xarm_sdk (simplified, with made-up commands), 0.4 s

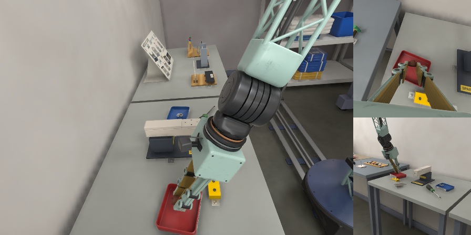R 941 399 70, 45 4 -89, 9 -100 0, 30. Camera 882 706 570, 11 -80 -58, -99 -6 -11
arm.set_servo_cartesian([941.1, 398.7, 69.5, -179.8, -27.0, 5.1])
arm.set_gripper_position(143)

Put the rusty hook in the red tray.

arm.set_servo_cartesian([941.6, 398.4, 44.9, -179.8, -26.9, 4.6])
arm.set_gripper_position(2)
